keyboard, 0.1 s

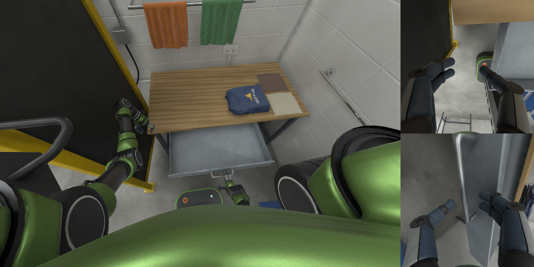R 187 1009 180, -10 66 75, -9 -75 65, 43, tips 0 -31 145, 12 29 146, -12 29 146. L -373 811 447, -6 99 -13, 100 6 -1, 45, tips 0 32 146, 12 -31 147, -12 -31 146. Base. Head -8 62. Camera 1749, 0 88 47, 100 0 0

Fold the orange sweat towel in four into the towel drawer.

R> r6 x1 L> x1
